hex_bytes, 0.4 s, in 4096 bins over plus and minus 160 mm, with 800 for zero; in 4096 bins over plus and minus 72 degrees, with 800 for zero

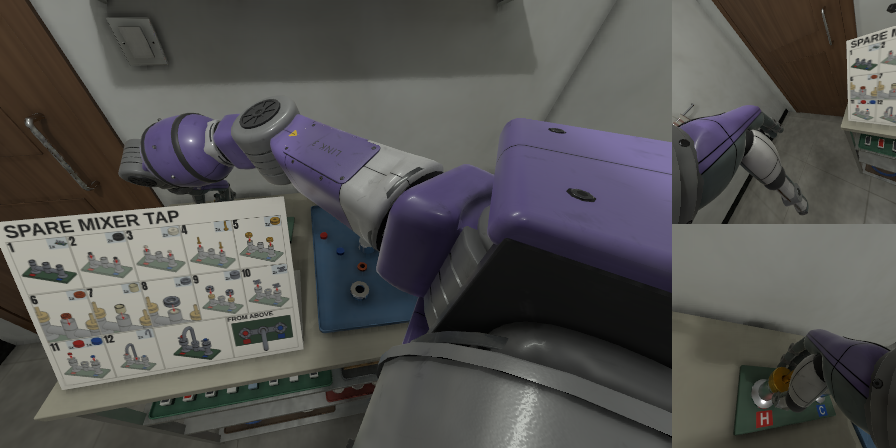R -324 396 484, 0 100 0, 44 0 90, 32, tips 13 23 124, 24 71 125, 6 71 125, -10 43 56. L -424 164 -171, 0 100 0, 86 0 -51, 96, tips 15 12 123, 21 -106 124, 4 -106 125, -13 -107 122. Base. Head -60 43. Camera 484, 0 68 74, 100 0 0

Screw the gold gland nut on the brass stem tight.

8058007FD7FF7FB5E39E97B771183181088181780387881F800800800800800800800800800000800800800800800800800800800800800800800800800800800
